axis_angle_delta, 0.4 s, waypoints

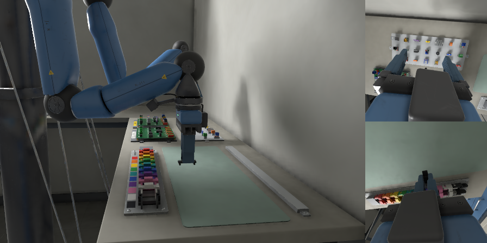R 410 -245 70, 1 1 -100, 11 -99 -1, 12. L 492 391 182, 39 16 -91, 3 -99 -16, 94. Base. Camera 368 -916 278, 4 98 -17, 100 -4 2

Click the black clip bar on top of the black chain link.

right position: -5.8 -8.4 0.0; rotation: -0.68 0.50 0.54 1.0; gripper: 0.0
left position: 0.0 0.0 0.0; rotation: -0.44 0.90 0.07 0.5
base: 0.1 0.1 0.0
